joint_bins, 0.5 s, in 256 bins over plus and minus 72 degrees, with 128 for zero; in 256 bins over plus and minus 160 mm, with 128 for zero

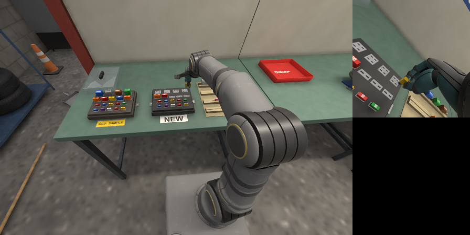R joints -10 4 -4 99 -7 34 10, 545 49 103, 10 -1 -99, 99 0 10, 4, tips 13 31 104, 20 47 105, 4 47 105. Torso joints 403. Base. Camera 15 152 505, 62 -5 -78, -8 -100 0

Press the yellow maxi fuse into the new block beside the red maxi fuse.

116 130 134 133 105 127 161 0 128 128 128 128 128 128 128 128 128 128 128 128 128
